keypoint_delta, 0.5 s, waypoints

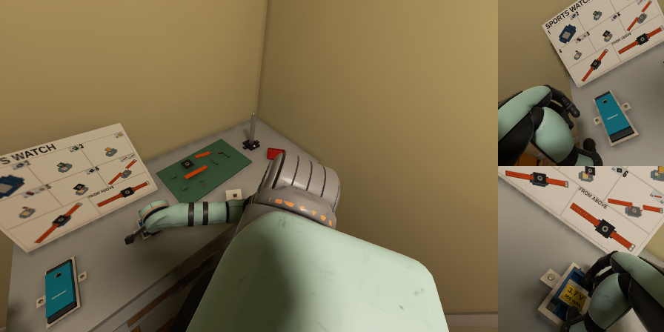R -339 624 252, -20 97 -17, -64 0 76, 23, tips 12 14 91, 13 62 92, 6 38 52. L -465 468 -41, 15 97 19, 77 0 -63, 22, tips 13 -15 91, 13 -63 92, 5 -37 62. Base. Head -67 46. Camera 1440, 4 74 68, 100 -6 0

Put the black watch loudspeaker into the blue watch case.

R500487502500500506505500499t501500500i500501499m500499508 L500500501504500496497500502t500501500i500500500m500500500 B500500499 E501500
